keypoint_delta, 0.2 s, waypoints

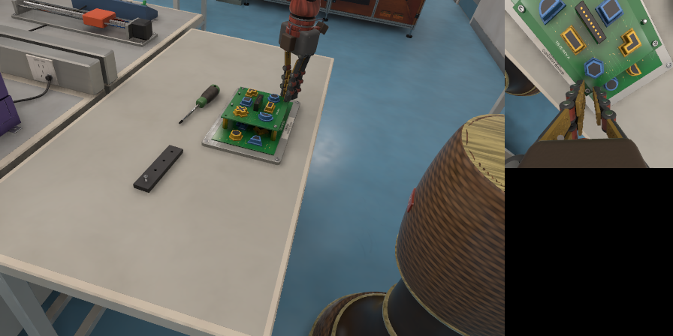R 150 459 872, 0 100 0, -65 0 76, 13. Camera 531, 7 65 76, 99 -11 0

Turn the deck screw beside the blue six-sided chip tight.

R504501493495499505501499498
